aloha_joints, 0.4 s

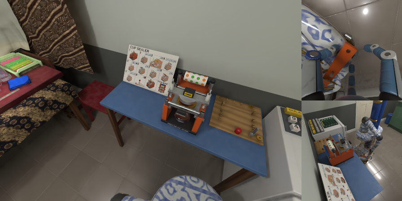R joints -97 112 -5 82 -20 -16 81, 63 257 282, 0 0 -100, 80 60 0, 70, tips 0 -43 147, 37 21 147, -37 21 147. Torso joints 454. Base. Camera 16 176 1479, 66 21 -72, 31 -95 0
[-1.691, 1.957, -0.096, 1.436, -0.344, -0.271, 1.411, 0.49, 0.000, -0.043, 0.147, 0.037, 0.021, 0.147, -0.037, 0.021, 0.147, 0.454, 0.000, 0.000, 0.000]

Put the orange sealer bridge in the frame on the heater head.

[-1.690, 1.881, -0.116, 1.629, -0.297, -0.391, 1.449, 0.49, 0.000, -0.044, 0.147, 0.037, 0.021, 0.147, -0.037, 0.021, 0.147, 0.454, 0.000, 0.000, 0.000]
